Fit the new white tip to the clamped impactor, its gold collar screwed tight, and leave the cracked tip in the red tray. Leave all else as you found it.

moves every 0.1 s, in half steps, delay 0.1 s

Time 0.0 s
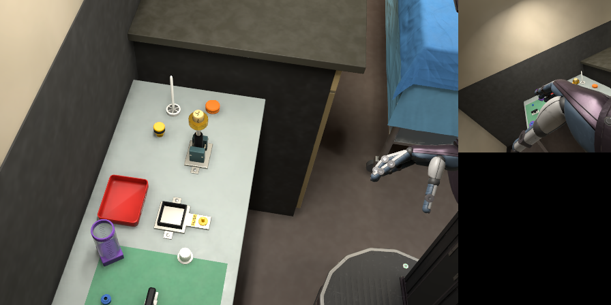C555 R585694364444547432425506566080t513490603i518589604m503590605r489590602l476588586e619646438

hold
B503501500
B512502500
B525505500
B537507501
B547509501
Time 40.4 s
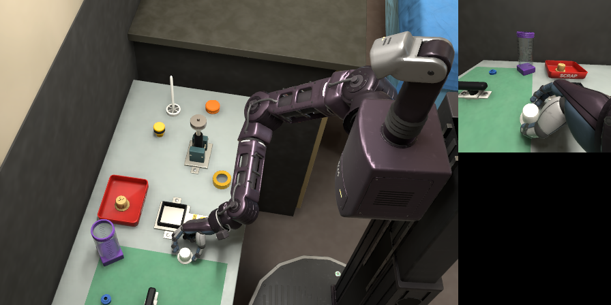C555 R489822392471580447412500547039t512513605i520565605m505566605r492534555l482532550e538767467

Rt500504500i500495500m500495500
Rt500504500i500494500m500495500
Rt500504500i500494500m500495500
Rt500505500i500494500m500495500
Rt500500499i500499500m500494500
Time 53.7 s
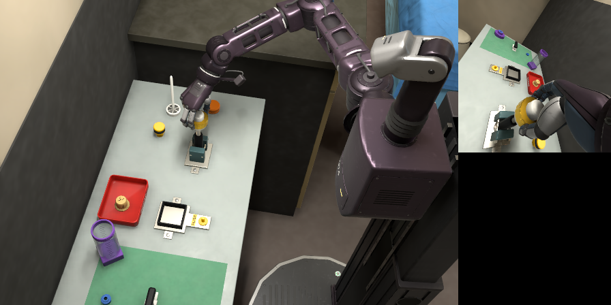C555 R494784474500600500434500425045t513509605i521568605m505567605r492535547l481535542e567720512

R502504499502546499500
R502504499500566500500
R504504498500576500500
R504504498500582500500
R504504498500592500500
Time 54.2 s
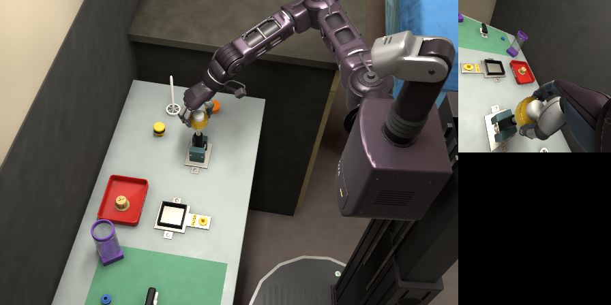C555 R494784474500600501407500463045t512509605i521568605m506567605r492535547l481535542e570720513

R502502499500598500500
R502502499500606500500
R502502499501608502500e438518479
R503502497501588502500
R502504495500564500500e440482478
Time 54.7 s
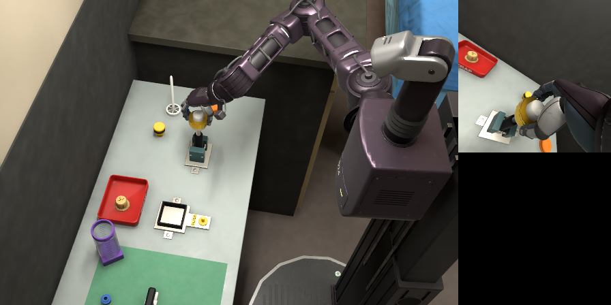C555 R494784474500600500408500539045t512509605i521568605m506567605r492535547l481535542e563723511

R502504495500548500500e434446475
R503502497502544499500
R503502497502542499500t508543485i496476494r500501500
R503502497499546498500e433424453
R504502498500558500500e428424442
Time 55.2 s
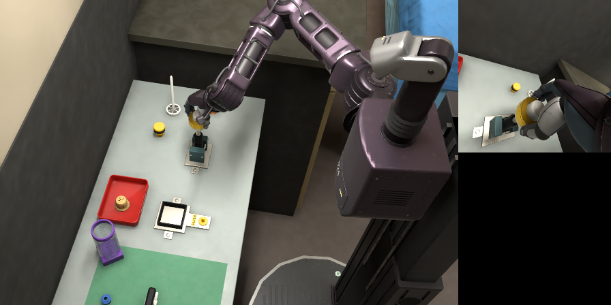C555 R494784474500600500435500576045t511510605i521568605m505568605r492536547l481535542e548713504

R502502499502554499500e442446447
R501502497502532499500
hold
hold
Rt503536490i498480496m500482495
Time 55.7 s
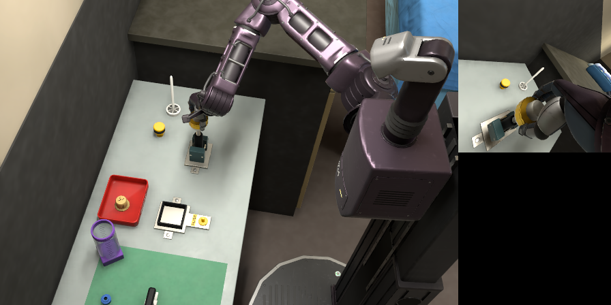C555 R494784474500600500463500593045t514509605i520568605m505567605r492536547l482536542e537702495

Rt501514499i499492500m500493499
R499502498t499499500i500501500m500501500
Rt500497500i500503500m500503500
Rt500496499i500505500m500505500
Rt500486499i500515500m500515500r500500501l500499501
Rt499488499i500512500r500498505l501498504
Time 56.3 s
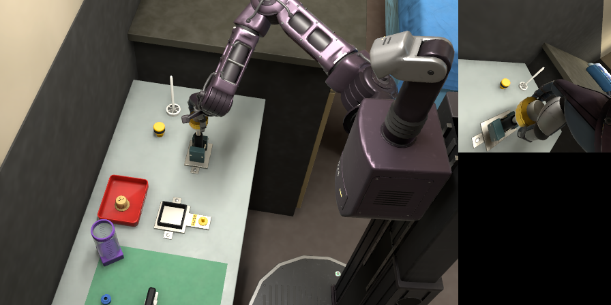C555 R494785474500600500463500593055t514505604i520573606m505572605r492536547l482535542e537702495

Rt499494500i500505500m500507500r500499504l500499503
R502498499t499501500i500499499r500498504l501499505
R501496502m500498500r500498503l500499503
R498496505l500500502
R493496510t500501500r500500502l500500501
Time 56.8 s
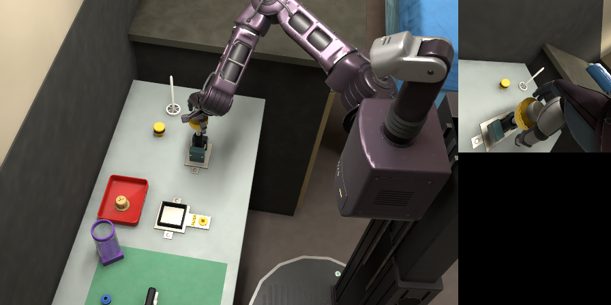C555 R494785474500600500463500593071t513497604i520581605m505581605r492533553l482533548e537702495

R488494512l500500501
R482494513r500501502l500499502
R476494515
R471494519e499494498
R469494525t500507502e499494498
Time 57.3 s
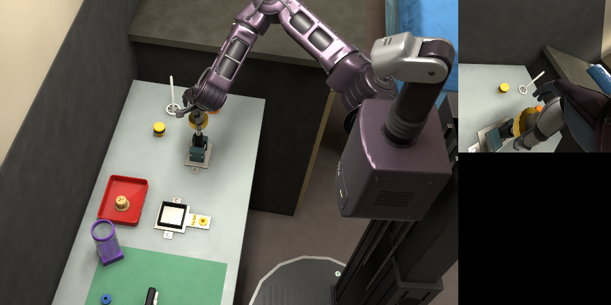C555 R490784477500600500463500593076t514492603i520581605m505581605r492534555l482532550e538702496

R472496530500490500500t497509502e506496504
R479498531500478500500t493511502e517500514
R491498530500472500500t491512502e529510526
R506500528500470500500t489510501e540522535
R516502521502470499500t487506500e548524540
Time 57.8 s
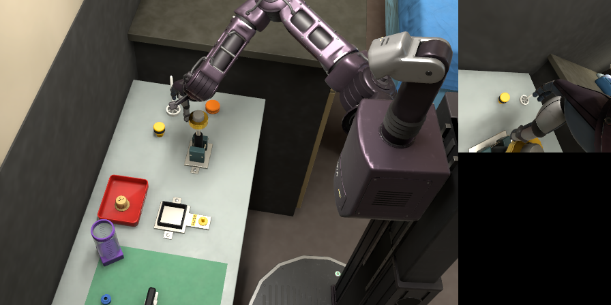C555 R483783484500600500451500587067t522501605i520581605m505581605r492534555l482532550e540701497

R525502513502468499500t485500499e549528537
R529504500500468500500t487495498e550526535
R527502488500470500500t491491498e549526531
R524500476501470502500t496488498e538526522
R520500467501470502500t500487499e532522518
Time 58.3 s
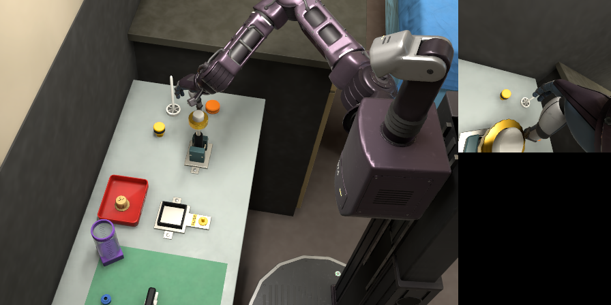C555 R488783487500600500432500573059t505509605i520581605m505581605r492534555l482532550e551707506

R513500459500470500500t504487499e517520510
R502500455500470500500t507488499e506518504
R489500455500470500500t511492500e495510498
R478500455500472500500t514497501
R468498462500472500500t516501502
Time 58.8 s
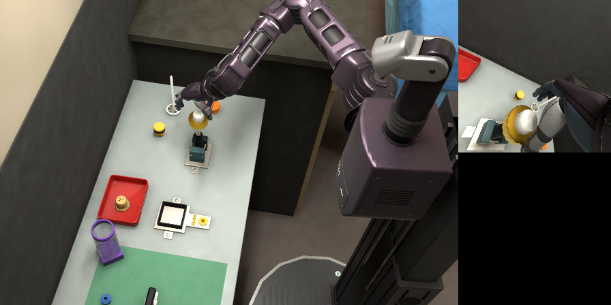C555 R490783477500600501414500551078t501490601i520581605m505581605r492534555l482532550e555712508

R459498472500472500500t516506503e487508495
R457500486500472500500t509510503
R460502498500472500500t502511502
R469500509499470503500t498512502
R478500514499470503500t497511502
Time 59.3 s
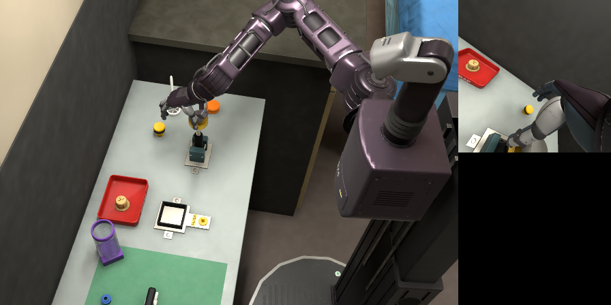C555 R481783472501600500404501529075t523493603i520581605m505581605r492534555l482532550e551713506

R491502519501470502500t494508501
R501502522500470500500t492504501
R513502520500470500500t489499501
R524502515500470500500t489494500
R534504507502470499500t486489499
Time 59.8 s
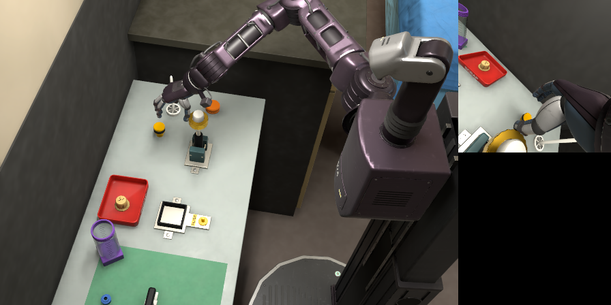C555 R479783477500600500400500504056t522512605i520581605m505581605r492534555l482532550e555712508

R542506497502470499500t485483498
R543506483500470500500t491478497
R539504470500470500500t499478497
R528500459500470500500t505484498
R518500452500470500500t510492500e503508503
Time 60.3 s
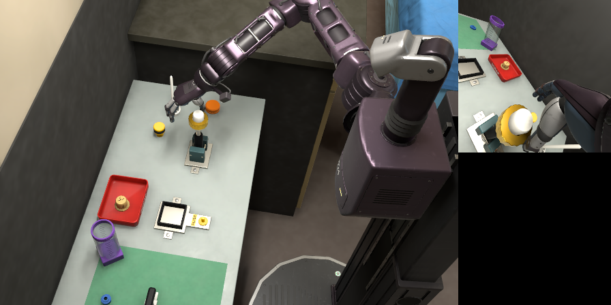C555 R487784475500600501402500478075t500493601i520581605m505581605r492534555l482532550e562713511

R507500451498472501500t512498501e493512499
R497500453498472501500t514503503e482508493
R484500459500472500500t511508503
R476502465500470500500t506512503
R470502476500470500500t501515503
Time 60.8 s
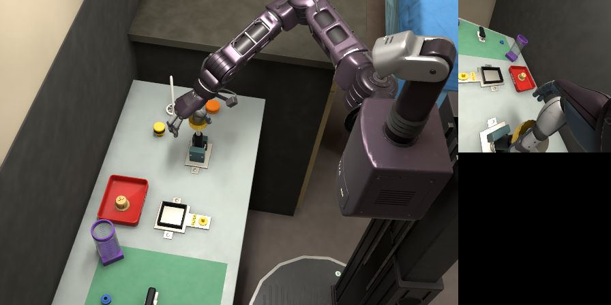C555 R488784465500600501411500455080t519485602i520581605m505581605r492534555l482532550e559714510

R469502490500470500500t496513502
R474502505500470500500t494510502
R480502515500470500500t490508502
R488504523500470500500t487502501
R497504528500468500500t485496500
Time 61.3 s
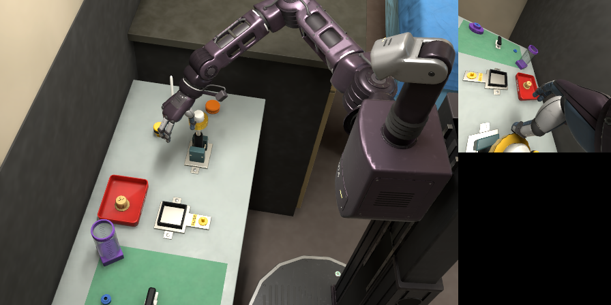C555 R481783464501600501425501434060t524508605i520581605m505581605r492534555l482532550e552713507

R511506530500468500500t485491499
R525504531499470503500t489486498
R539500524499470503500t494485498
R550498513500472500500t499488498
R548498499500482500500t502492499
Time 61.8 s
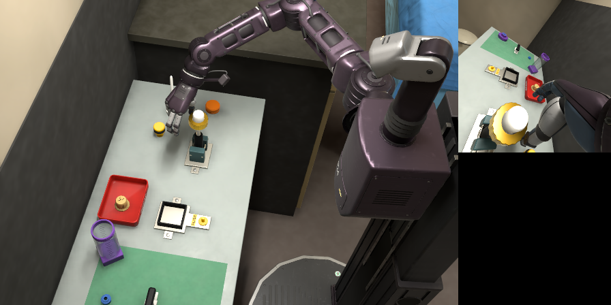C555 R486784471500600500445500417070t505498603i520581605m505581605r492534555l482532550e555717508

R541500488500492500500t505498501
R529502487t507502502
R522502490t507505502
R512504501t506506502
R504506514t504506501
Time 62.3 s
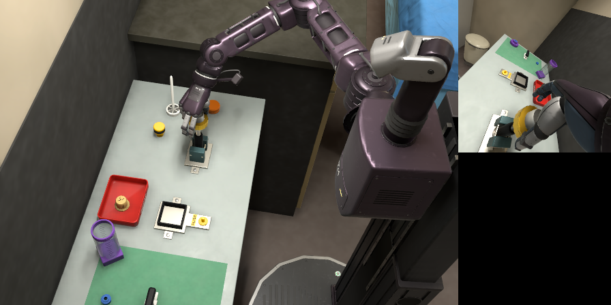C555 R494784470500600500450500414074t511494604i520581605m505581605r492534555l482532550e562717511

R499506518t503505501
R500504515t500501500
Rt498499500
hold
hold
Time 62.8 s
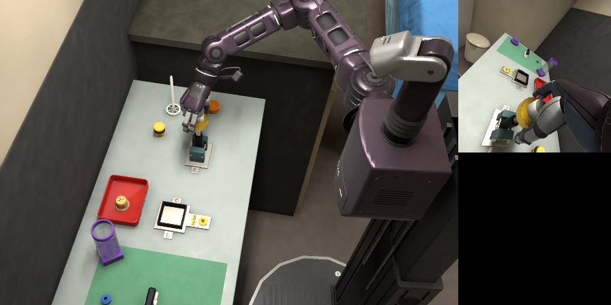C555 R494786473500600500450500414070t513498605i520581605m505581605r492534555l482532550e563718511

Rt500503500i500493501m500495500
hold
Ri500494500m500495500
Rt500502500i500496500m501495500
Rt500502500i500496500m501495500
Ri500495500m500495500
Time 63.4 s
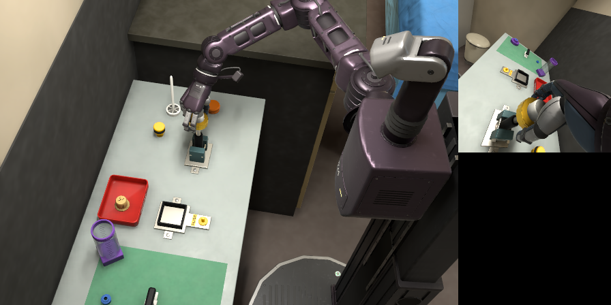C555 R494786473500600500450500414060t513501605i520573605m505575605r492534555l482532550e563718511

Rt500502500m500495500
Ri500495500m500495500
Rt500502500i500495500m500495500
Ri499500500m500501500
Rt500502500i500501500m500501500
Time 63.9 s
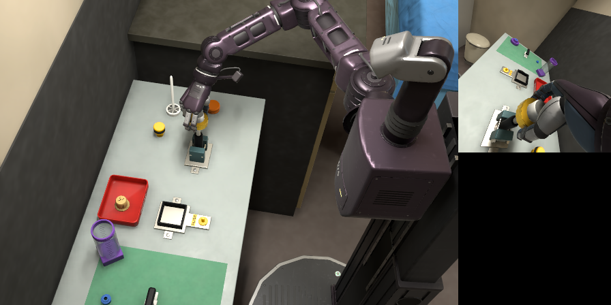C555 R494785473500600500450500414051t513504605i520568606m505568606r492534555l482532550e563718511

hold
Rt500502500
hold
Rt500502500
Rt500503500
Rt500498500
Rt500503500i499497500m500497500l501500499
Rt500508500i499495500m500494499r500500498l501501498
Rt500511499i499494499m500493498
R500500500500510500500r500500497l501500498
R500500500500532500500t500511499i500494499m500494499l500500498e513490505
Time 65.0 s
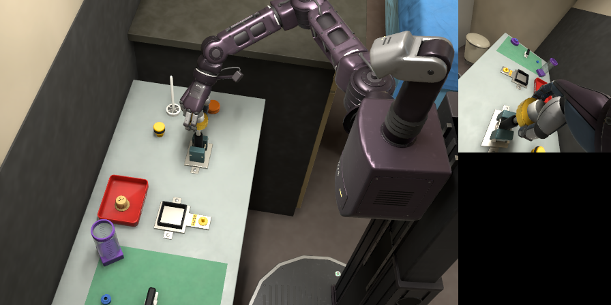C555 R494786473500600500449500414048t513507605i520568605m505568605r492534554l483533548e563718511

R500498500502554499500r500500498l500500498
R502498499502568499500r500500498l500500498
R502500499500572500500m500493499r500500498l500500498
R502500499500572500500
R502500499500574500500t502510500r500500498l500501498
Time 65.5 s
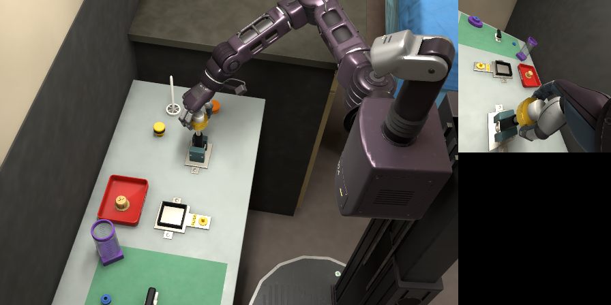C555 R494786473501600501414501449048t512508605i521568605m506569605r492534551l482533545e567716513

R502498499500576500500
R502498499500586500500
R502498499501598502500i498493500r499501498l500501499
R502498499501594502500
R502498499501580502500
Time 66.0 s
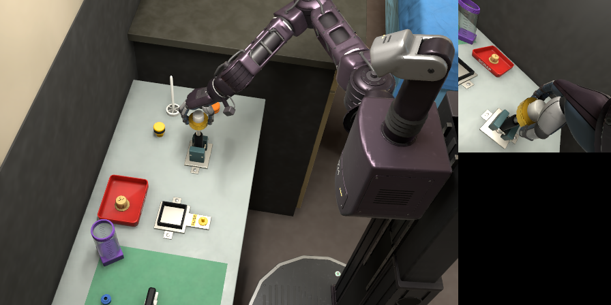C555 R494786473501600500401501512048t512508605i521568605m506569605r492534549l482534544e565718512

R501498497502550499500t506510499r500501499e461500487
R501498497502524499500
Rt510511499r500501499
hold
Rt504511500i499494499m499494499r500501500
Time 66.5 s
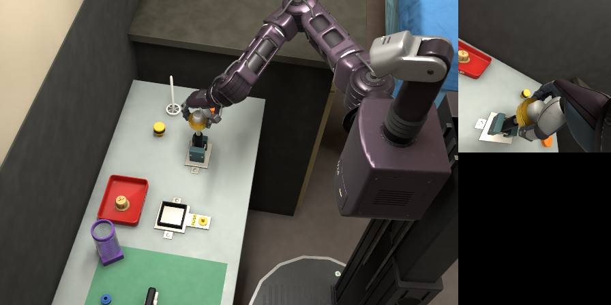C555 R494785474500600500413500549048t513507605i520567606m506568605r492535547l482535543e558719509

hold
Rt502512499m499493498
R504500498500504500500t503525496i498487498m499487497r500500501
R502500499500506500500t504539489i498480496m499480494
R502498499500522500500t505541487i498478495m499478493
R502498499500544500500t506543485i498476494m499476492r500500499e465496485
R503500497500552500500i497476494
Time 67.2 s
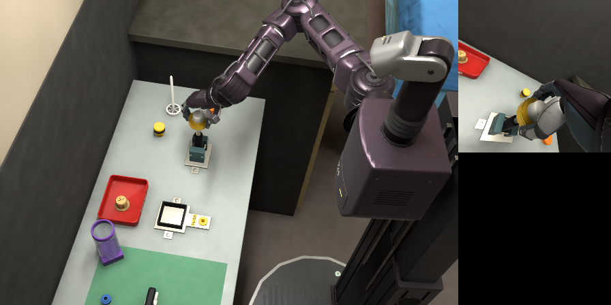C555 R494785473500600500416500554046t512509605i521567605m506568605r492536548l482535543e557719509

R504500498502548499500m498475492
R504498500502540499500m498475492e443434466
R504498500502532499500e453440468
R504498500500522500500t511543485
hold
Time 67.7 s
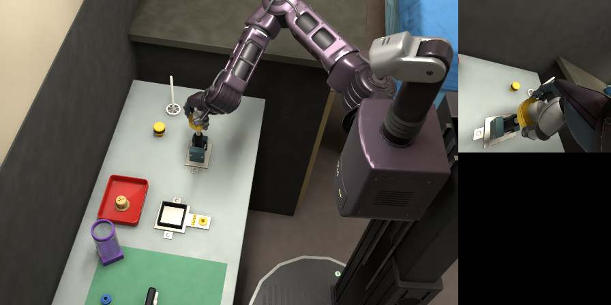C555 R493786473500600500439500579045t508509604i522566605m505568605r492536547l482535543e544709502

Rt516543485
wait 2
Rt512530494i496484497m500483496
Rt503507500i499496500m500496500
Rt500499500i500502500m500501500
Rt500497500i499504500m499503500
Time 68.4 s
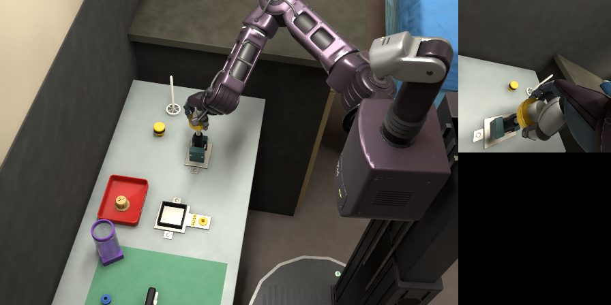C555 R494786473500600500443500582045t507509604i524565605m506568606r492536547l482535543e543708501

Rt500493499i499506500m499507500r500500501l500500501
Rt503487498i498514499m500515499r500500503
Rt504491500i497510500m500509500r500499503l500498504
Rt504497501i497505500m500502500r500498505l500499503
R501490497t503503501m500498500r500499504l501498503e498490496
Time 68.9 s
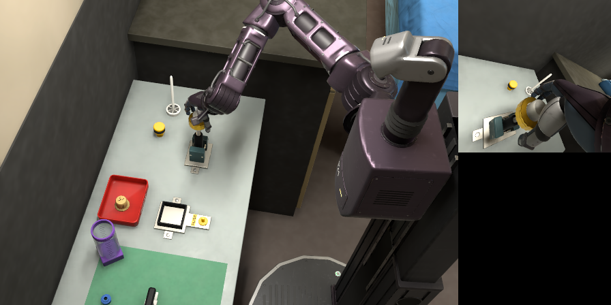C555 R494785474500600500444500583067t509498603i523577605m505579606r492536549l482535544e543708501

R501464497l501499503e503464497
R502438499498498501500r500500502e516450502
R505430502496494506500r500500502e539462518
R510438509490490511500l500500501e564486535
R513452514482486519500
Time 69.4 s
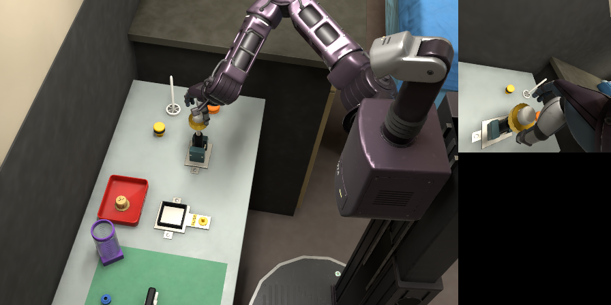C555 R494776474498600499443500582067t513500604i520579606m505579605r492534554l482532549e546700502

R515464515477482523500e608538555
R515468515476480526500e616560549
R516468517475480527500e620568539
R514468518475482527500
R515470519475482527500
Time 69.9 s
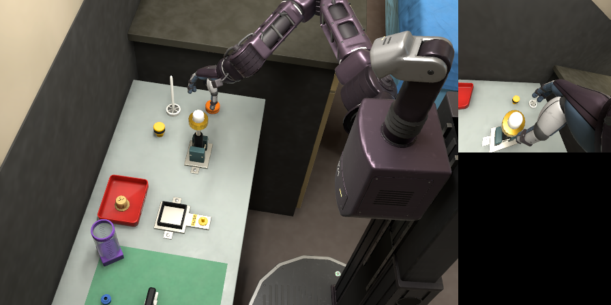C555 R497765477481596478431503572067t513500604i520579606m505579605r492534555l482532550e572710514

R514472518476480526500
R514474516479482522500e582536498
R509480511484486518500e561526495
R505488506488492512500e538512496
Re519508498
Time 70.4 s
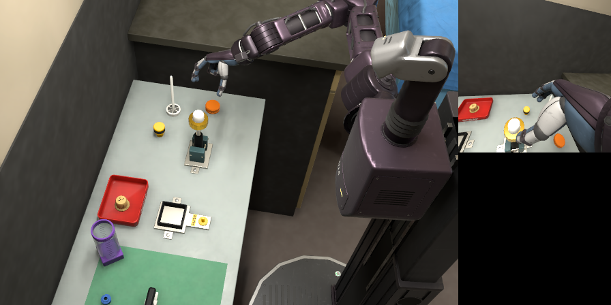C555 R500758482468584457420500560067t513500604i520579606m505579605r492534555l482532550e594721515

R499498498
hold
hold
R501500497
hold
hold
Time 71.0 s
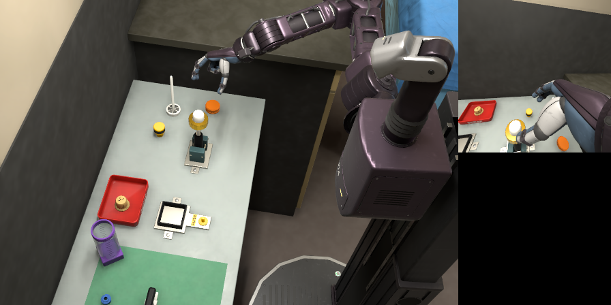C555 R500757482466582454419500559067t513500604i520579606m505579605r492534555l482532550e596721515

hold
hold
hold
hold
hold
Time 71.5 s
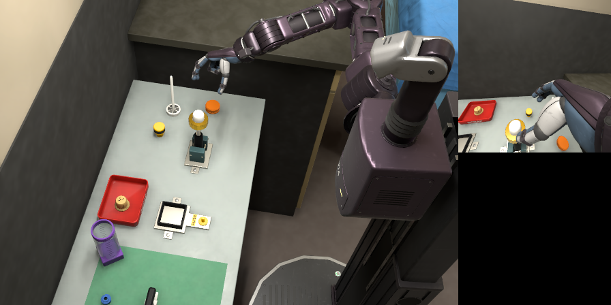C555 R500757482466582454419500559067t513500604i520579606m505579605r492534555l482532550e597721515

hold
hold
hold
hold
hold
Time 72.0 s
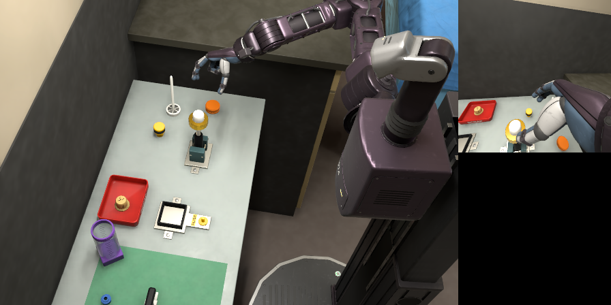C555 R500757482466582454419500559067t513500604i520579606m505579605r492534555l482532550e597721515

done
